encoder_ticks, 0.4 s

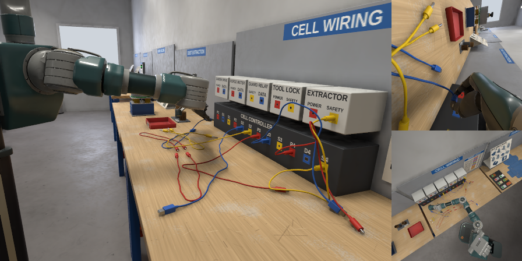R joints 75 51 -82 83 45 -37 -15, 732 -281 73, 54 -47 -69, 65 76 -1, 3, tips 15 35 124, 15 59 126, 7 45 62, -10 43 55, -22 42 50. Torso joints 611. Base. Camera -406 -773 339, 87 42 -25, 44 -90 1
2900,2633,1112,2987,2559,1625,1875,3,15,35,124,15,59,126,7,45,62,-10,43,55,-22,42,50,611,0,0,2048

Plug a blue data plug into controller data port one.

2877,2595,1130,2909,2433,1648,1933,0,19,64,112,22,28,112,6,44,63,-10,43,56,-21,41,51,611,0,0,2048
